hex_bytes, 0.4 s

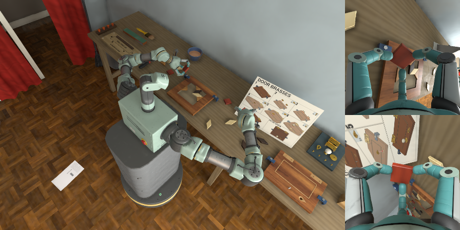R 507 1044 739, 31 64 70, -85 52 -10, 47, tips 0 -32 135, 28 16 133, -26 15 134. L 140 1046 1129, 75 64 14, 64 -76 6, 47, tips 0 32 136, 26 -16 134, -27 -16 133. Base. Camera 1995, 4 83 56, 100 -4 0

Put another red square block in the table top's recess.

74A94F86A6EC9127B3C5B80080080080080080080080080082C7E77DC8038107BAC598008008007F37FE7F3800800800800804801
